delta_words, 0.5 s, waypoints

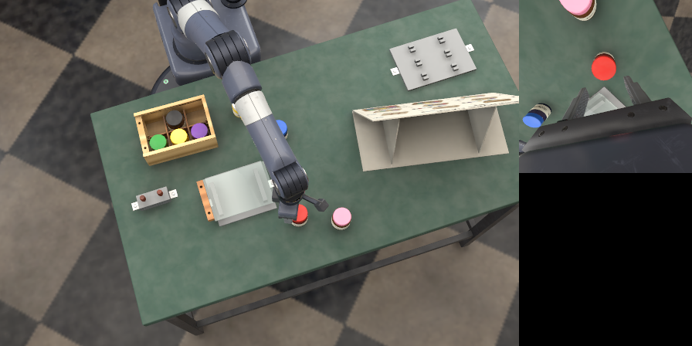R 11 1555 443, 0 100 1, -15 1 -99, 68. Base. Camera 1652, -4 94 33, 100 5 0

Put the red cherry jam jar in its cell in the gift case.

R right 15 down 3 near 8 ccw 2 B500500500
